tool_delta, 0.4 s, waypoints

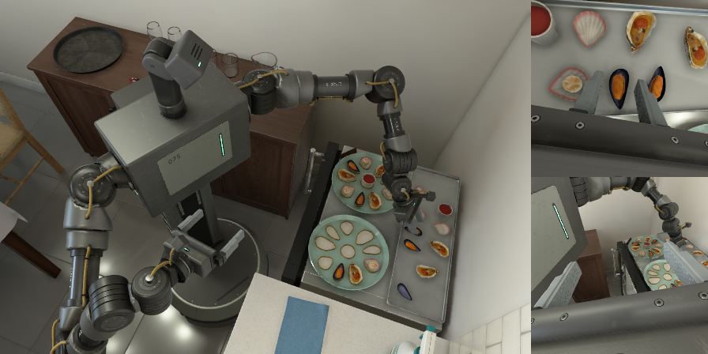R -107 835 402, 55 24 80, 83 -17 -52, 110. L 521 1235 597, 51 80 -32, -54 0 -84, 43. Base. Camera 1256, 0 84 54, 100 0 0

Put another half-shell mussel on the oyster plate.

R500500500 L491502526
